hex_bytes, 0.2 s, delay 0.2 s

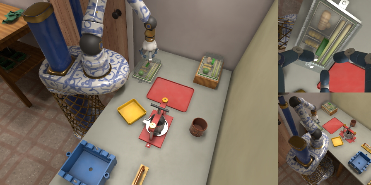R 66 769 904, 2 100 -1, 90 -2 -45, 38, tips 0 -29 133, 22 13 132, -22 13 133. Base. Camera 882, 0 78 63, 100 0 0

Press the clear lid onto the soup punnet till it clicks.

801801791800800800BF2800800800800800800800800800800800800
